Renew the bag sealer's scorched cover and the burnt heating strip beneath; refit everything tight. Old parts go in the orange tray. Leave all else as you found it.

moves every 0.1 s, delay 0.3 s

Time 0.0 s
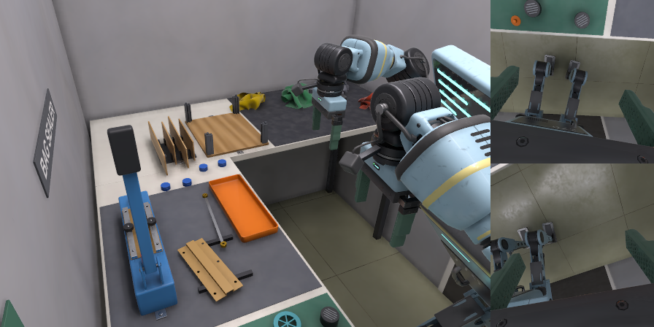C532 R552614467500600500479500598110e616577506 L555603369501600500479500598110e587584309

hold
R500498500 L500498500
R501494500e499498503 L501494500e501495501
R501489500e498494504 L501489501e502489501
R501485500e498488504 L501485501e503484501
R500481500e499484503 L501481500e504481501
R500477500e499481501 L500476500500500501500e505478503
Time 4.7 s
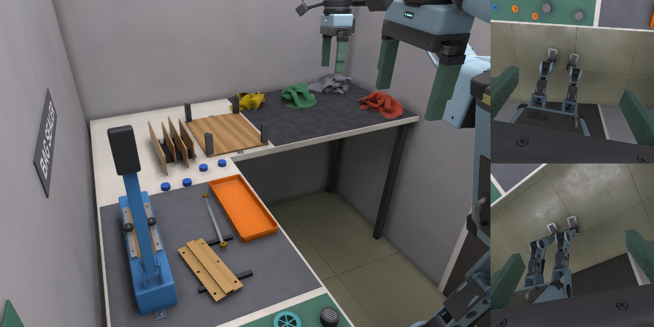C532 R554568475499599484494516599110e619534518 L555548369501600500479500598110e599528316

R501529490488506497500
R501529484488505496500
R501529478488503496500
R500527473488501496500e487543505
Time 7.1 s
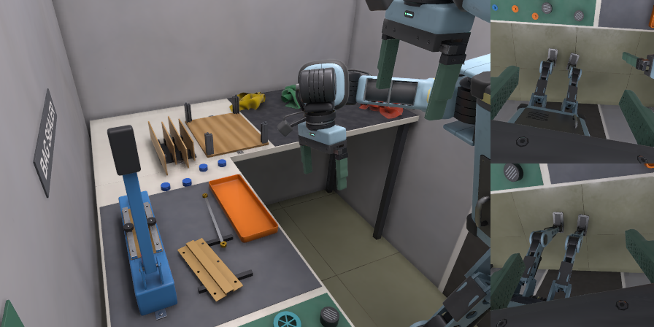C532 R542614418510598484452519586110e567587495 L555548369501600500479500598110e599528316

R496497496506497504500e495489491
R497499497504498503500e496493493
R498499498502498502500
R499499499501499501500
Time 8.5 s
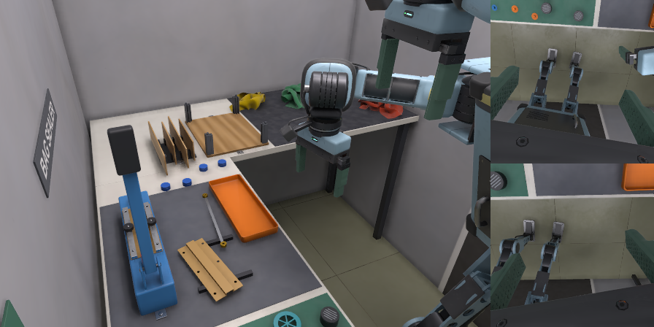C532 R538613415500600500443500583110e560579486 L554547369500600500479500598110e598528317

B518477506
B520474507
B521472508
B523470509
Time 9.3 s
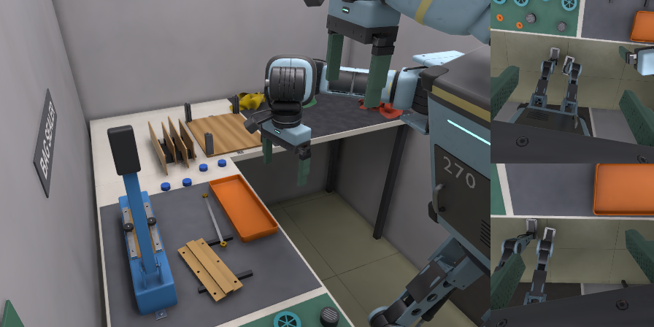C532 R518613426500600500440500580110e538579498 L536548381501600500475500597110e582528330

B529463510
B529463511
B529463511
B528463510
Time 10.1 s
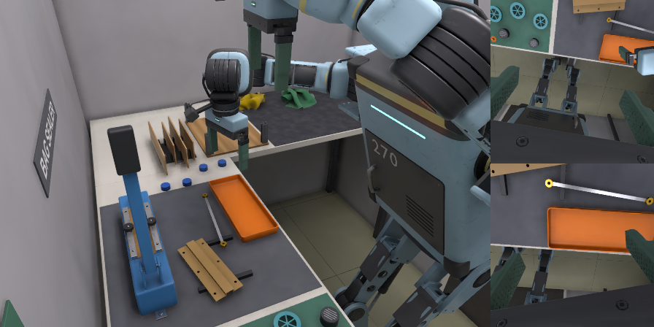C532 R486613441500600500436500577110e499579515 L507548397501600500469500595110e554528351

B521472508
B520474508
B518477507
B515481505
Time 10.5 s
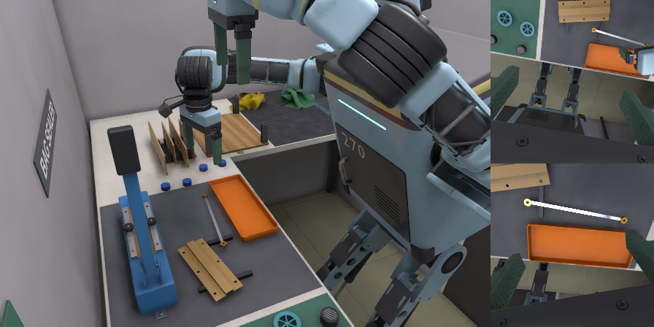C532 R470613448500600500433500575110e481579522 L491548405501600500466500594110e541528359

B512484504
B509487503
B507491503
B504495502
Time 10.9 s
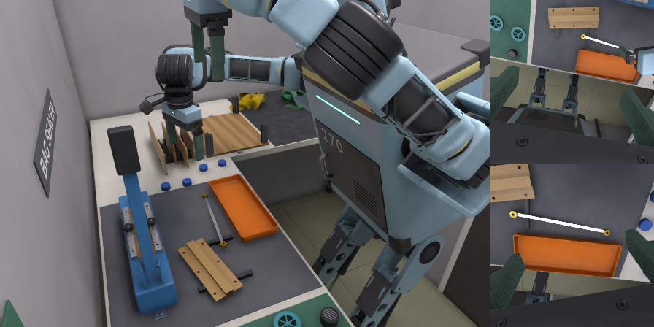C532 R458613453500600500432500573110e468579527 L480548410501600500464500593110e531528365

hold
hold
hold
hold
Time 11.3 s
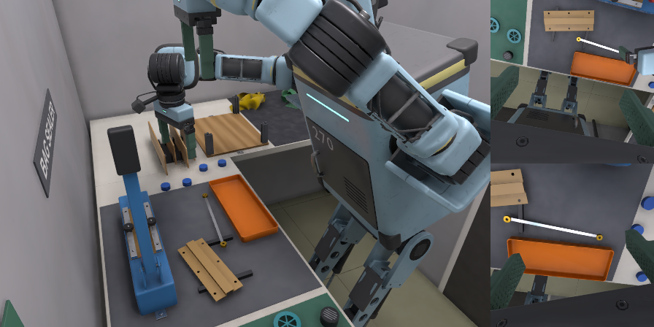C532 R452613456500600500431500572110e463579529 L475548413501600500463500593110e527528368

hold
hold
hold
hold
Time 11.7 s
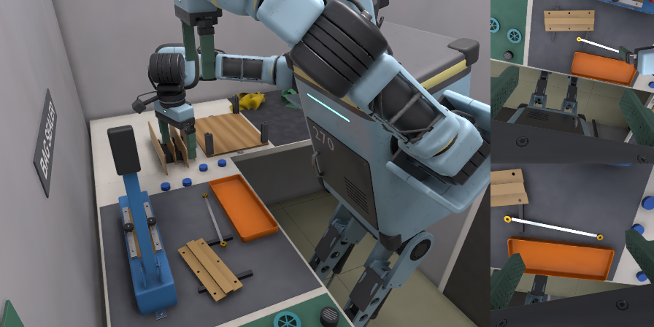C532 R453613455500600500431500572110e463579529 L476547412501600500463500593110e527528368

R496503496500500500460e499495497 L502500498
R491507490500500500460e498492492 L504500495e506496493
R483513480500500500460e495498482 L507500490e511492488
R476519472500500500460e493504471 L512499486e515490483
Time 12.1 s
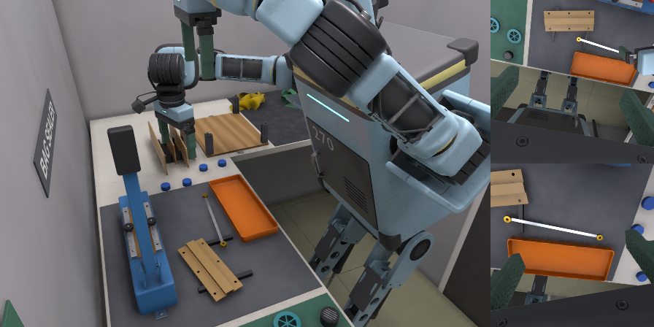C532 R453613455500600500431500572110e463579529 L476547412501600500463500593110e527528368

R472524467500500500463 L515500481e518491478
R469524465500499501500 L518500476e519494473
R468526465 L522500473
R468527465 L525500470
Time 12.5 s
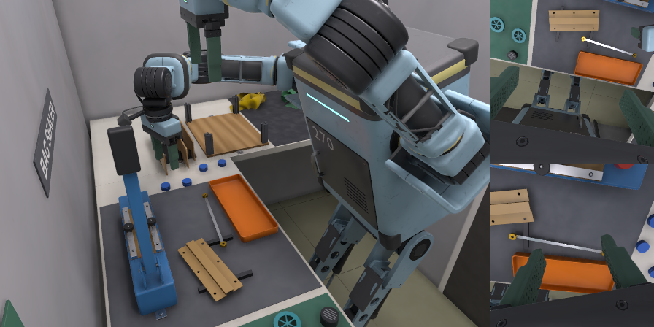C532 R446618447501600500431501572061e461578521 L479548409501600500463500593110e532525363

R470525468 L527500467
R473524472 L529500464
R480517480 L530500462e529506466
R488510488 L531499462e531506469
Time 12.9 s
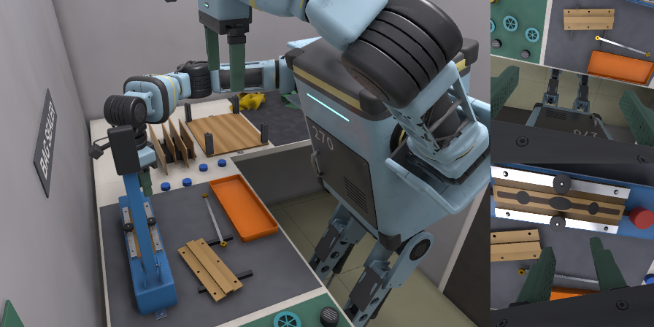C532 R432629431500600500430500572039e460582502 L488548397500600500463500593110e540524349

R494505495 L532499462e532508470
L532500462e535507473
R500500500500500500500 L530500463e539503478
L529500464e542501482
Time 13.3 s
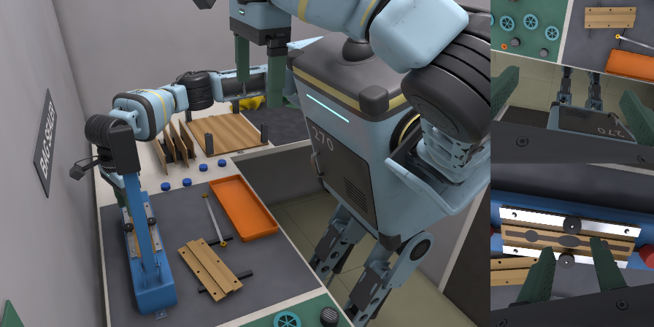C532 R422637422500600500430500572039e462585488 L504548378500600500463500593110e553527334

R500500500 L528500467e541501486
L524500471e536501491
L514500482e522500496
hold
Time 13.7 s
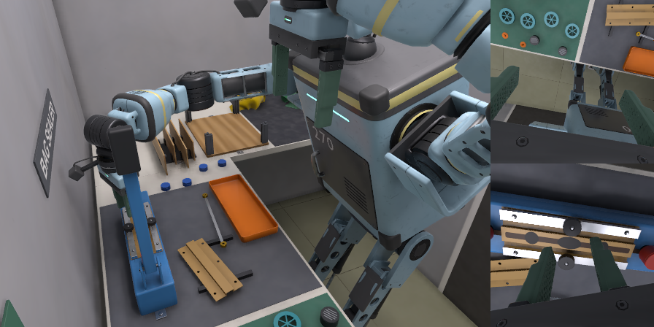C532 R422637422500600500431500572039e462585487 L517547362500600500463500593110e571529324

hold
hold
hold
hold
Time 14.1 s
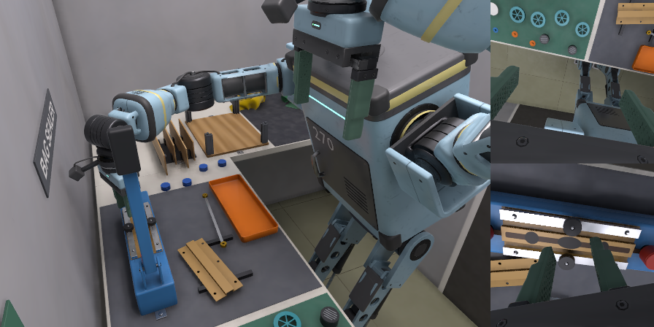C532 R422637422500600500431500572039e462585488 L523548356501600500463500593110e581530322

hold
R500500499
hold
hold
hold
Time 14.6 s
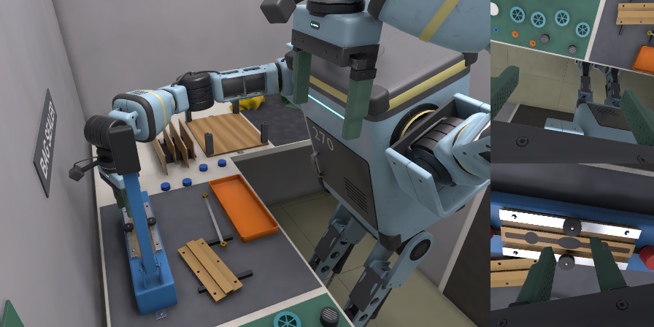C532 R422637422500600500431500572039e462585488 L523548356501600500463500593110e581530322

L508500490e513500498
L510501487e517501497
L506500493
hold
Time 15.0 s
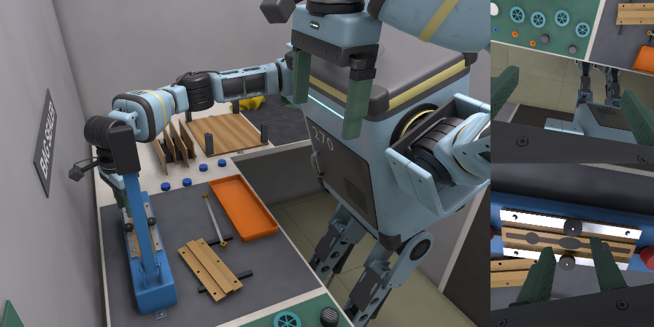C532 R422637421500600500431500572039e462585487 L523548356501600500463500593110e581530322

hold
hold
hold
hold
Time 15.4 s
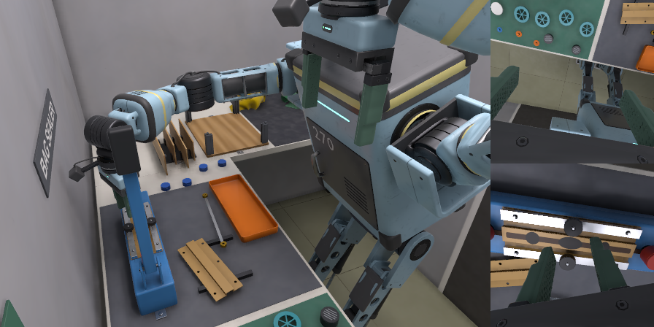C532 R422637421500600500431500572039e462585487 L525548353501600500463500593110e585530321

hold
L500501500
hold
hold
hold
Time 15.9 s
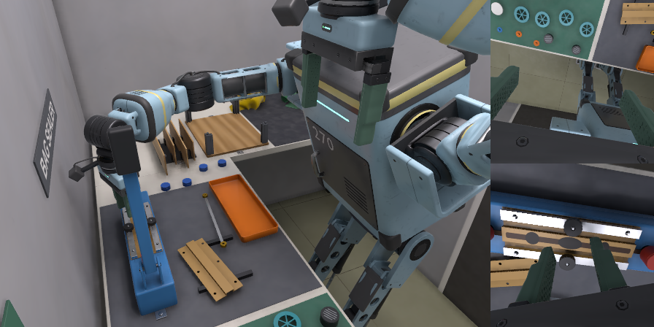C532 R422637421500600500431500572039e462585487 L525548353501600500463500593110e585530321

R499506500
R498514499
R498524498
R497528498
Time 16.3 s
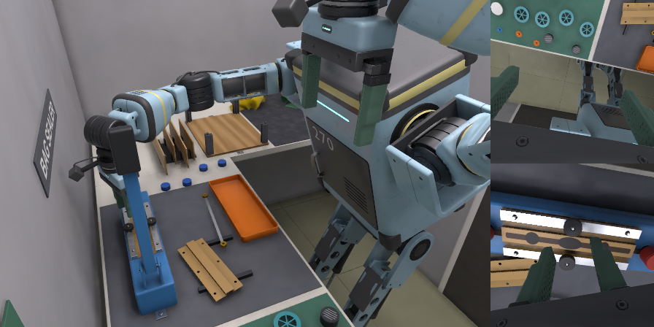C532 R422637421500600500431500572039e462585487 L525548353501600500463500593110e585530321

R498525499500500501500
R499516500
R500508500
hold
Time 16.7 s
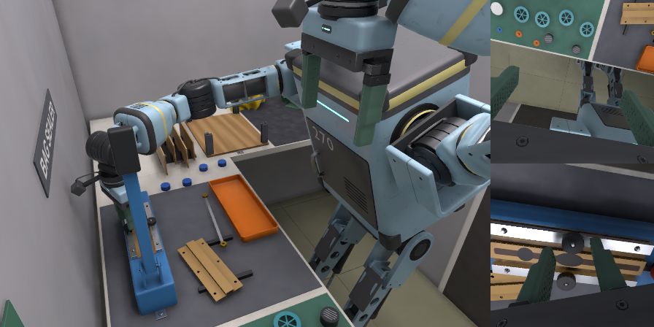C532 R421648421500600500431500572039e463590485 L525548353501600500463500593110e585530321

hold
R500500500500500500461
hold
hold
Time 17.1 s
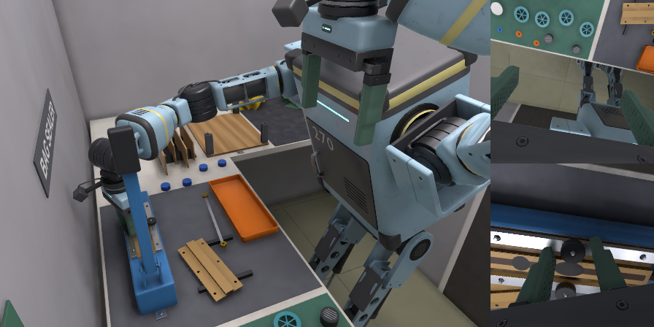C532 R421651421499600500430500572039e464592485 L525548353501600500463500593110e585530321

hold
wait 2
R501500500500477499500e500496499
R501500500500454499500
R501500499500446499500
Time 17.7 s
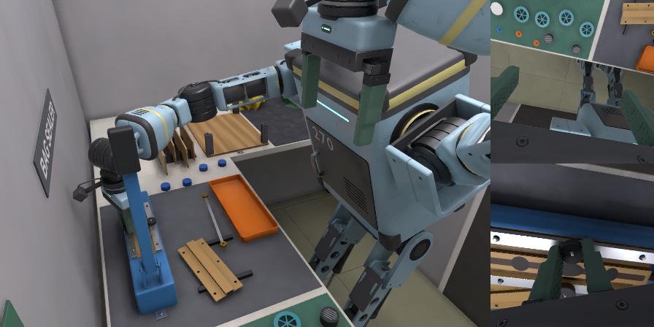C532 R421651421499600500431500572022e464592485 L525548353501600500463500593110e585530321

R501500499500445499500
R501500499500445499500e499497500
R501500499500446499500
R501500499500446499500
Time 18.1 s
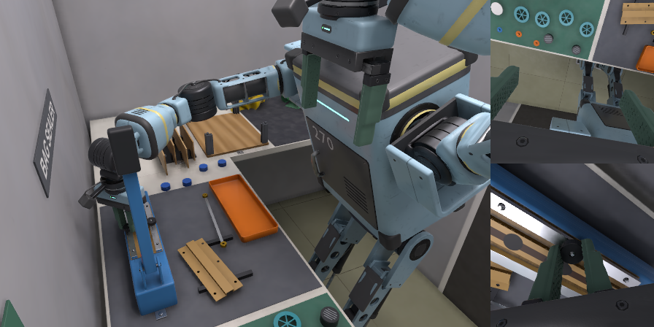C532 R421651421499600500406499535022e464591485 L525548353501600500463500593110e585530321

R501500500500449499500
R501500499500469499500
R501500499500490499500
R501500499500498499500
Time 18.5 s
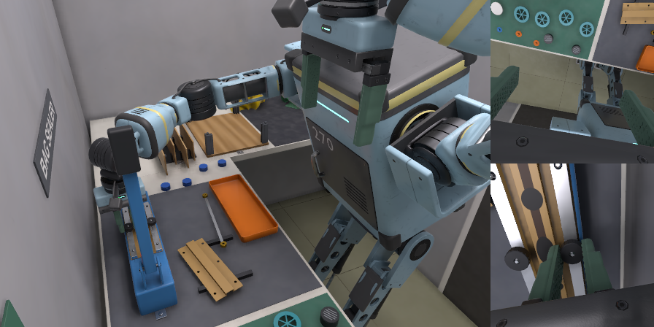C532 R421651421499600500411499455022e463591485 L525548353501600500463500593110e585530321

L500500499
hold
R501500499500501499510
R501500499500501499505
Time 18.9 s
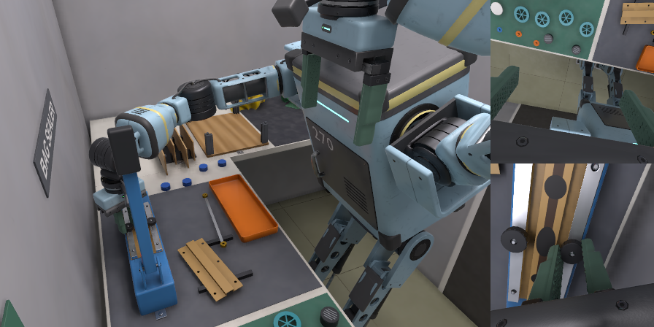C532 R421651421498600499435499424022e463591486 L525548353501600500463500593110e585530321

R500500500
hold
R501500499
R504500493500504500500
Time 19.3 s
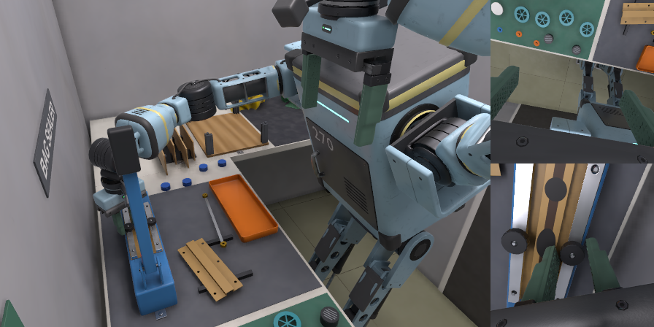C532 R421651420499600499435499424027e463591485 L525548353501600500463500593110e585530321

R505500489500508500500
R494500503500509500500
R483500517500509500500e498496507
R487500520500509500500
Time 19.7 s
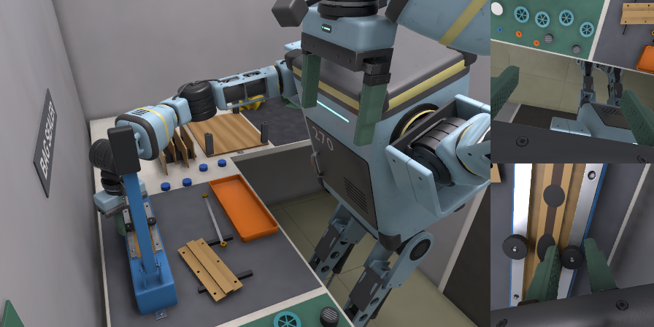C532 R422651419499600500432499427028e463591484 L525548353501600500463500593110e585530321

R501500510500509501500
R514500492500509501500
R518499477500509500500
R512499478500506499500
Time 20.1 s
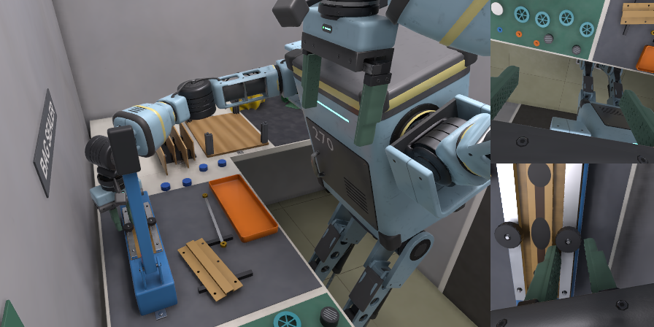C532 R419651424500600500422500437027e463590486 L525548353501600500463500593110e585530321

R499500491
R487500511500501500500
R483500524
R490501522
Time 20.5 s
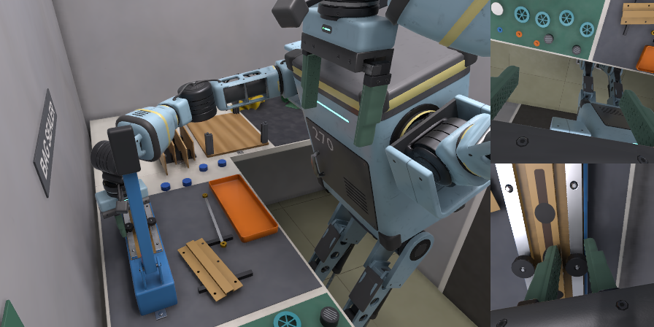C532 R423651417499600500416499446027e464591483 L525548352501600500463500593110e585530321

R502501509
R513500489
R516499476e503497484
R512499477
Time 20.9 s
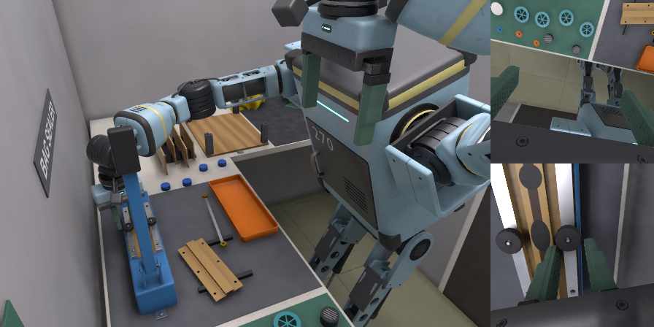C532 R419651424499600499415499447027e463591487 L525548353501600500463500593110e585530321

R499499491
R487500511
R483500524
R490501522
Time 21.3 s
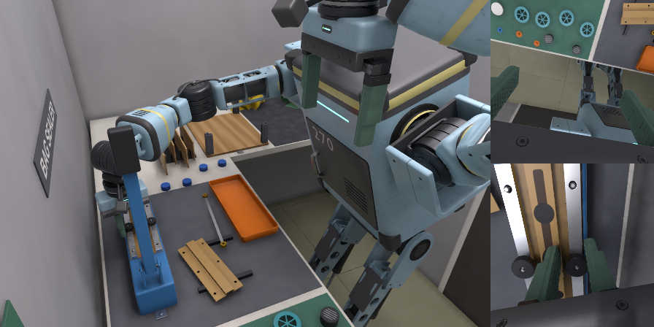C532 R423651417499600500415499447027e464590483 L525548352501600500463500593110e585530321

R502501509
R513500489
R517499476
R512499477
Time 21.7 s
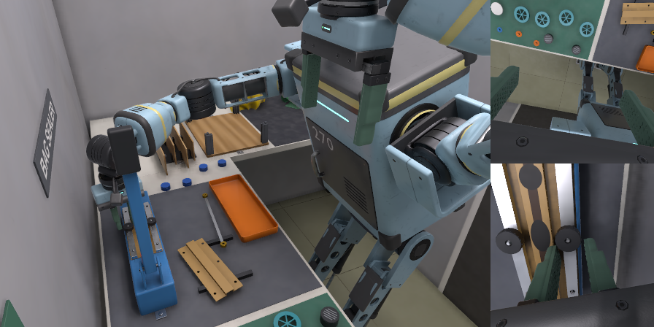C532 R419651424499600499415499447027e463591487 L525548353501600500463500593110e585530321

R499499491
R488499510
R484500524
R490501522
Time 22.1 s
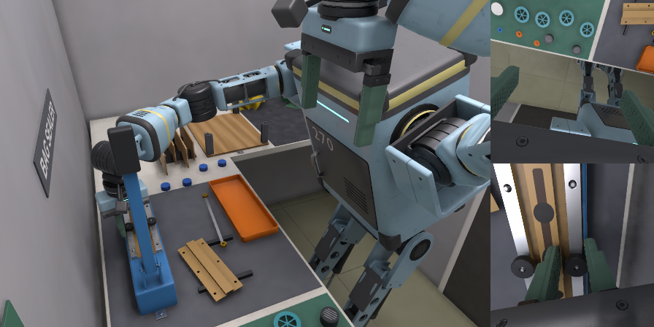C532 R423651417499600500415499447027e464591483 L525548353501600500463500593110e585530321

R502501509e497497513
R513500489
R517499476
R513499476
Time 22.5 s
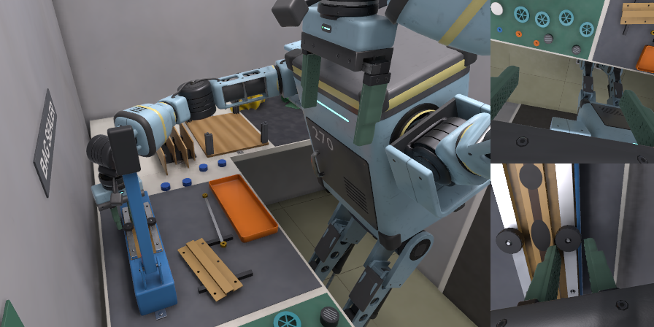C532 R419651424499600499415499447027e463591487 L525548353501600500463500593110e585530321

R499499490
R487500511
R484501525
R489501523
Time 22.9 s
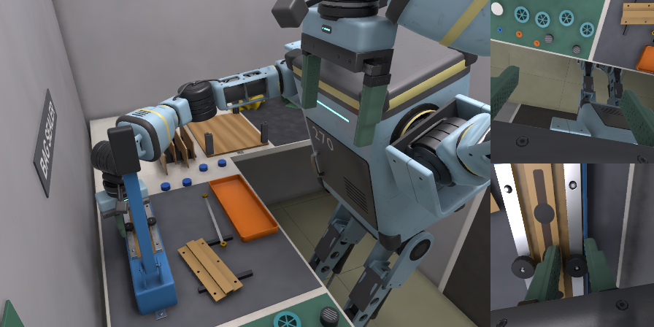C532 R423651417499600500415499447027e464591483 L525548353501600500463500593110e585530321

R502501509
R514500489
R517499475
R512499476
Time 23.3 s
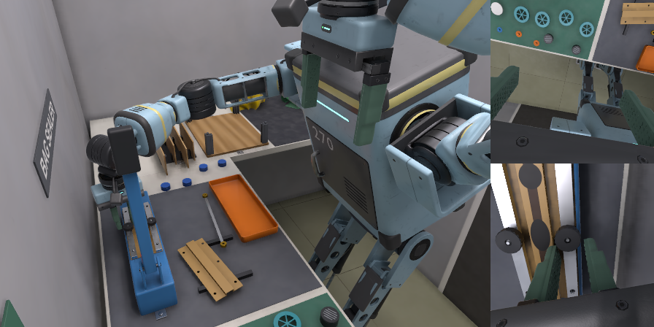C532 R419651425499600499415499447027e463591487 L525548353501600500463500593110e585530321

R499499491
R487500511
R483501524e496496515
R490501523
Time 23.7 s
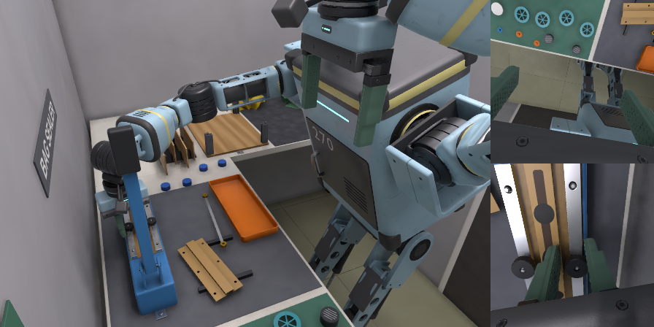C532 R423651417499600500415499447027e464591483 L525548352501600500463500593110e585530321

R502501509
R513501489
R517499476
R512499477
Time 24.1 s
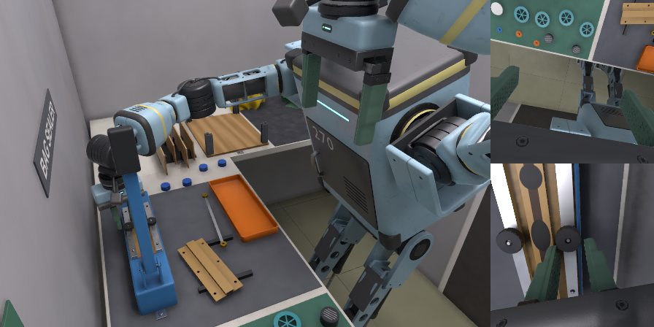C532 R419651425499600499415499447027e463590487 L525548353501600500463500593110e585530321

R499500491
R487500511
R484500523
R493500513
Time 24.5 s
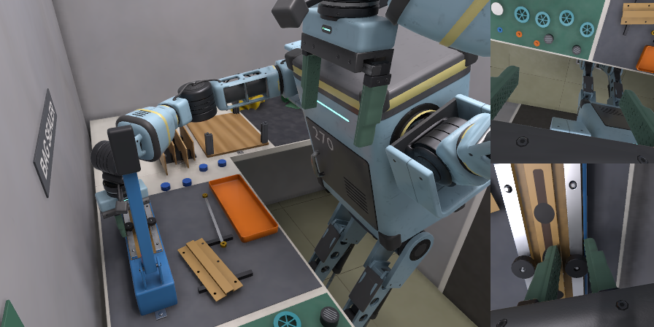C532 R423651417499600500415499447027e464591483 L525548352501600500463500593110e585530321

R505499496
R508499492
hold
R500500500
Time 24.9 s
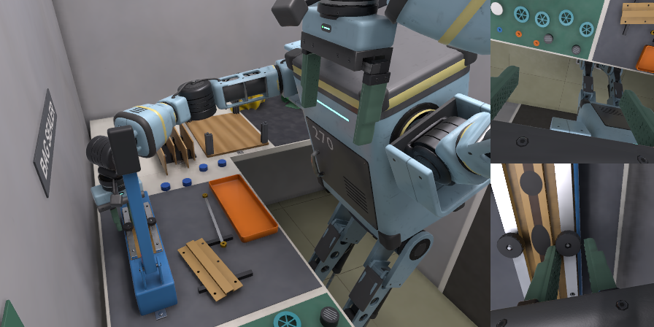C532 R419651423499600499415499447027e463591486 L525548353501600500463500593110e585530321

hold
hold
hold
R500500500500500500473
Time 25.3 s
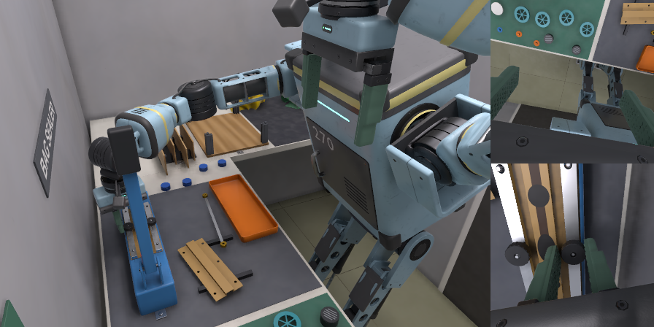C532 R421650421499600500415499447027e463591485 L525548353501600500463500593110e585530321

R500500500
hold
hold
hold
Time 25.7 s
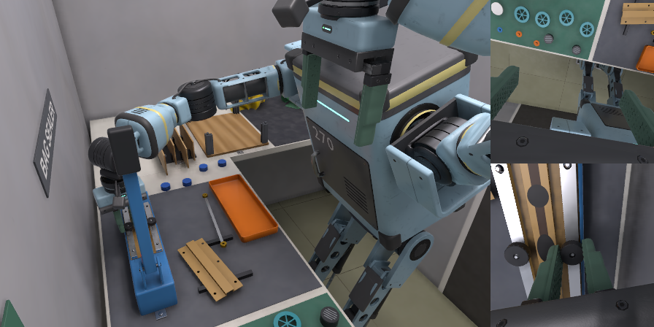C532 R421650421499600500415499447023e463591485 L525548353501600500463500593110e585530321

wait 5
R500498501500492500500
R500496501500484500500
R500497500500481500500
R500499500500483500500
R500500500500490499500
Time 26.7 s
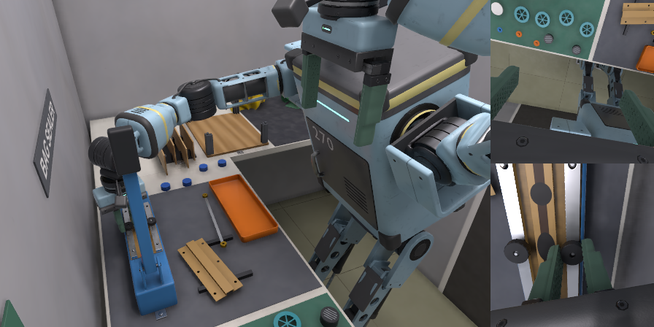C532 R421650421499600499420499440022e463591485 L525548353501600500463500593110e585530321

hold
R500500500500499500500
Re499496501
hold
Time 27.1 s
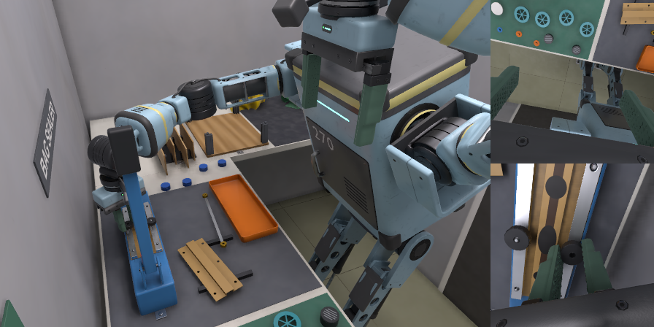C532 R421649421500600499434499425022e463591485 L525548353501600500463500593110e585530321

hold
R500494500
R501487500500501500500
R508478499500502500500
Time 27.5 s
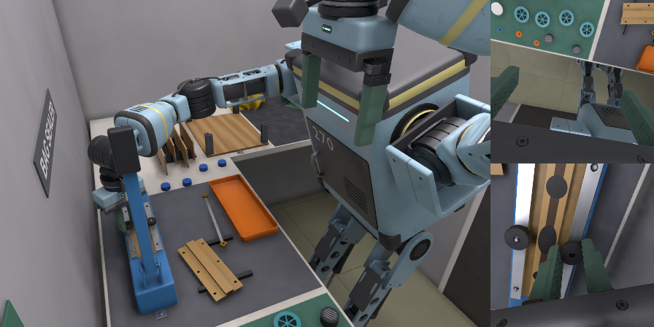C532 R421649421500600499434499425022e463590485 L525548353501600500463500593110e585530321

R518475498500503500500
R533486496500504500500
R545500494500504500500
R551507494500504499500e498504512
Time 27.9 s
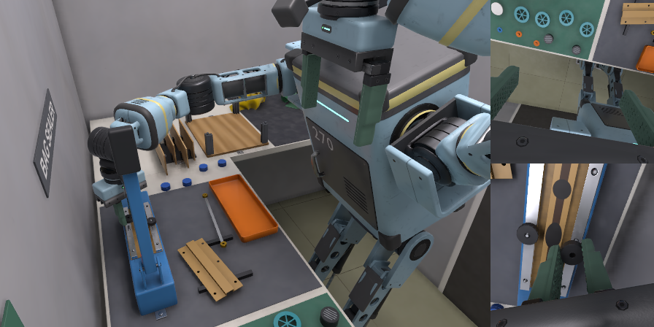C532 R424642421499600499433499426022e462587487 L525548353501600500463500593110e585530321

R551507494500505499500e499503508
R552508493500504500500e500505503
R552508494500504500500
R551508494500504499500
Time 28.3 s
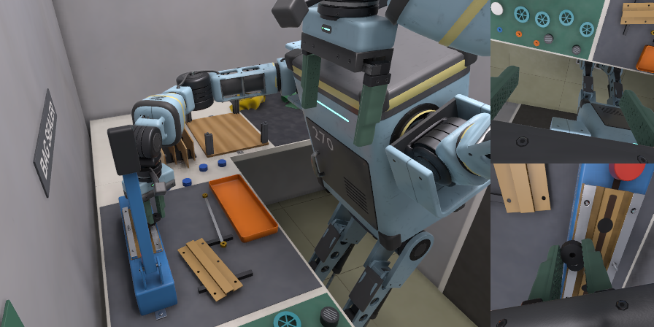C532 R443642419499600499428499430022e461587493 L525548353501600500463500593110e585530321

R552508494500504499500
R552508493500504499500
R551508493500504500500e504506485
R551507494500504500500e504505482
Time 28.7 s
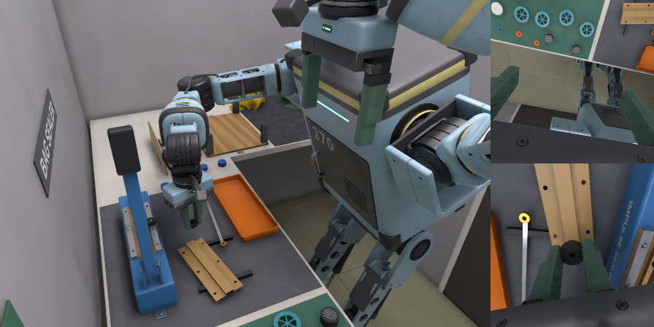C532 R466646417499600499424499435022e461590494 L525548353501600500463500593110e585530321

R551508494500504499500
R549515494500504499500
R543521494500504500500
R529531497500504500500
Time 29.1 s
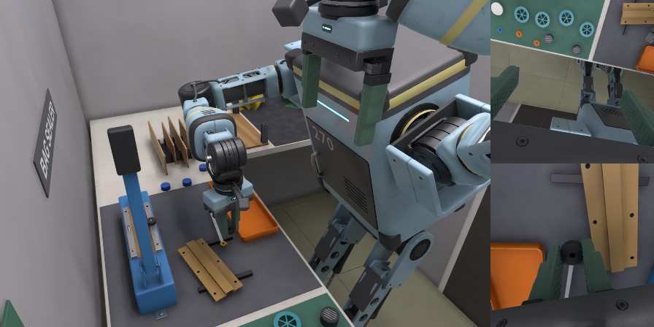C532 R489649414499600500420499440022e463593488 L525548353501600500463500593110e585530321

R515537499500503500500
R505535500500503500500
R501529500
R500521500
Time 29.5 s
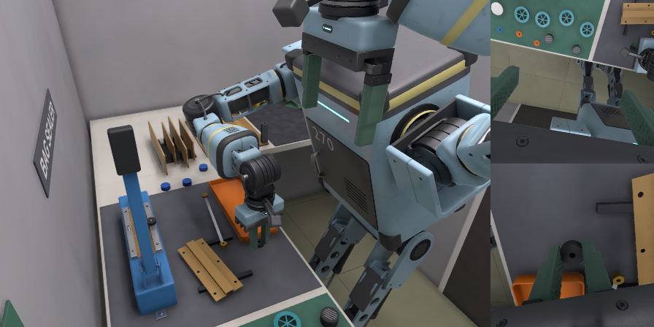C532 R505661413500600500417500445022e467601479 L525548353501600500463500593110e585530321

R500513500
R500506500
hold
hold
